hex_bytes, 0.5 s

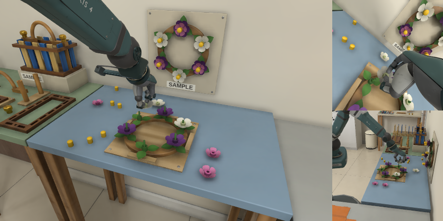R -60 339 578, 0 100 0, 41 -1 91, 3, tips 18 33 107, 18 59 108, 7 44 65. Base. Camera 407, 1 52 85, 100 -2 0

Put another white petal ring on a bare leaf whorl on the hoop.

8A974B84C7FF8057C2FEE80080080080080080080080D801800800800
